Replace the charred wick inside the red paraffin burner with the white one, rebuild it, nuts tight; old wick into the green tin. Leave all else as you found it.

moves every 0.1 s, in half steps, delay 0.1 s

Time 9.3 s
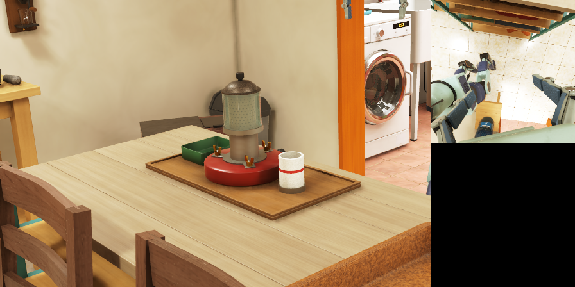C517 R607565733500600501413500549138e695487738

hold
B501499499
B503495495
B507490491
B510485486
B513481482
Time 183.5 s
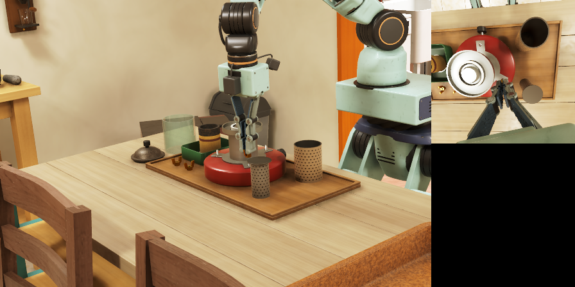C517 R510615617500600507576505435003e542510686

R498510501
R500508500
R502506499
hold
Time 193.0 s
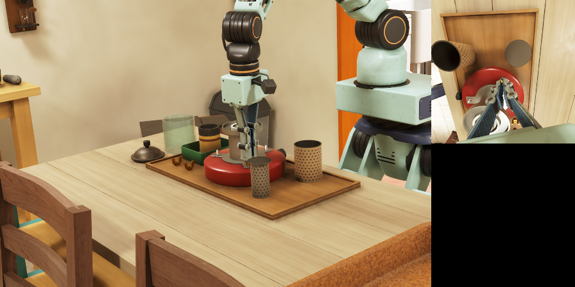C517 R510619617499600506429503430003e551505678

R502504499502614506500
R502504499502614506500
R502504499501614507500
R502504499502614509500
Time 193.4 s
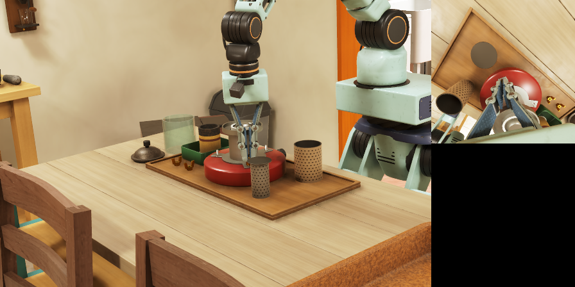C517 R510619617500600506400499509003e556503673

R502504499501612507500
R502504499501612507500
R502504499499614508500
R502504499499614508500
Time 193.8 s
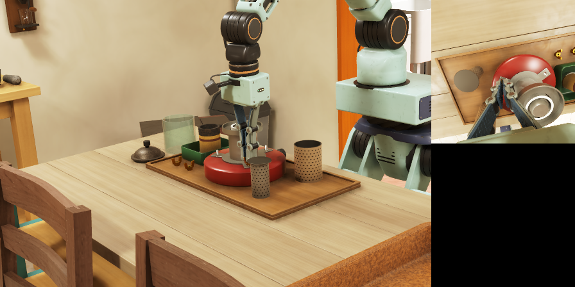C517 R511619617500600507441494581003e561503668

R500504500499614508500e521500482
R500504500501614510500
R500504500502614509500
R500504500502614509500
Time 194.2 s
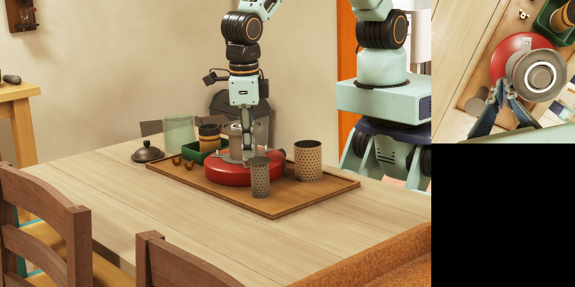C517 R511619617499600506523494597003e566503664

R500504500502614509500
R500504500502614509500
R500504500502612509500
R500504500504612507500
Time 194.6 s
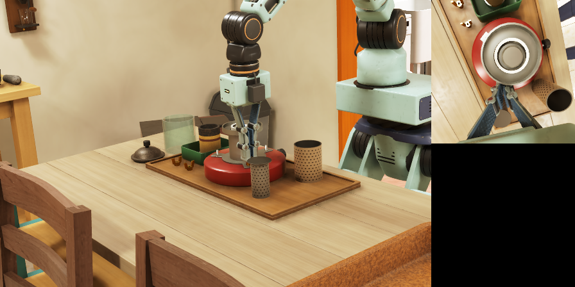C517 R511619617499600506589498546003e571503658

R500504500505614509500
R502506499506612510500
R502506499506604510500
R502506499505588509510
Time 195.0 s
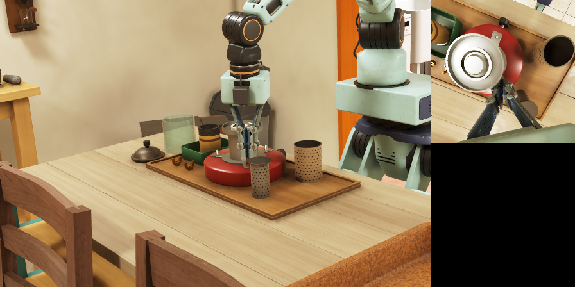C517 R511619617499600509593504464003e576506652

R500506500502554506505
hold
R500504500501502502500
R502502499
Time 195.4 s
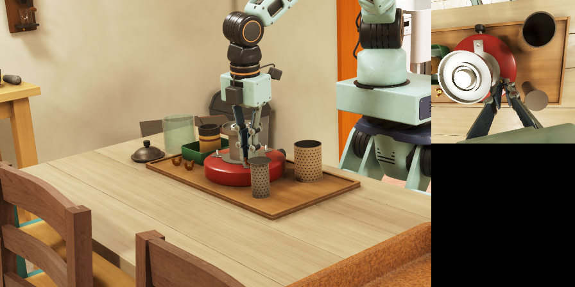C517 R511619617499599510576508435011e579508648

R502490496
R500478494502490499500
R500480494500450494500
R502492496501408492500
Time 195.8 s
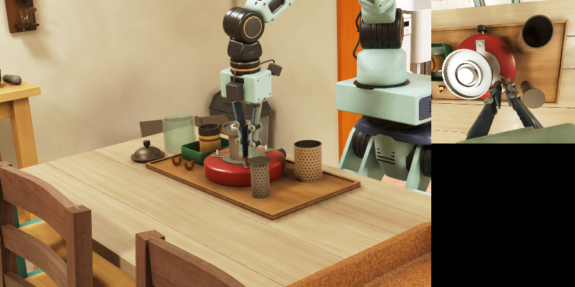C517 R511616616498599511581508441011e580508649

R500496497501388489500
R502498499501384489500
R500500500501384489500
R500500500501384489500
